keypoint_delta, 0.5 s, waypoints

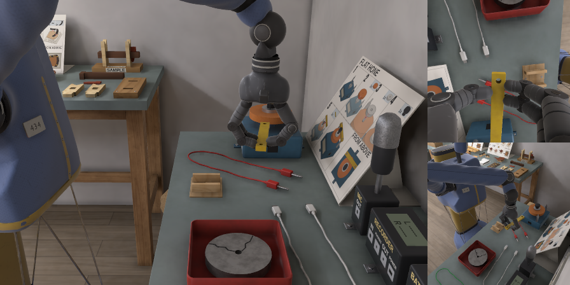R 112 407 942, -1 100 1, -98 -1 18, 18, tips 0 -22 157, 15 18 159, -15 19 159. Base. Camera 538, 0 39 92, 100 0 0

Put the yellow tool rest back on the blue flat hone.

R572447664488500510516501499t500513493i500489495m500488494 B500500500
